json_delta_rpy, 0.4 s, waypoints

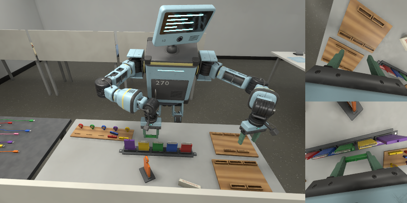R 480 -102 127, 1 0 -100, 3 -100 0, 61. L 542 394 196, 0 0 -100, 29 -96 0, 70. Base. Camera 1160 -49 816, -83 -6 -55, -7 100 1

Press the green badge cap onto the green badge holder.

{"right": {"position": {"x": 12.7, "y": 40.1, "z": -1.5}, "rotation": {"roll": 0.0, "pitch": 0.0, "yaw": 0.5}, "grip": 0.47}, "left": {"position": {"x": 0.0, "y": 0.0, "z": -0.4}, "rotation": {"roll": -0.1, "pitch": 0.1, "yaw": 0.0}}, "base": {"forward": 0.0, "left": -0.1, "turn_left": 0.0}}
